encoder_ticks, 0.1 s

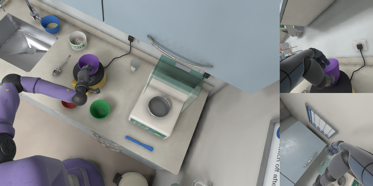R joints 73 42 -24 125 -114 58 -62, 427 -118 640, 10 99 5, 99 -10 2, 83, tips 17 -11 104, 26 92 107, 7 92 107. L joints 18 74 -31 115 3 -100 127, 428 579 214, 44 42 -80, 6 -90 -44, 31, tips 17 -17 105, 26 -64 107, 7 -64 107. Torso joints 481. Camera 416 71 1190, 22 31 -92, 94 -32 12
2882,2522,1775,3467,747,2706,1346,83,17,-11,104,26,92,107,7,92,107,2255,2888,1696,3357,2085,911,3492,31,17,-17,105,26,-64,107,7,-64,107,481

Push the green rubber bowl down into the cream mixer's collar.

2882,2522,1774,3467,747,2706,1346,83,17,-11,104,26,92,107,7,92,107,2250,2906,1656,3447,2086,917,3485,31,17,-17,105,26,-63,107,7,-64,106,481
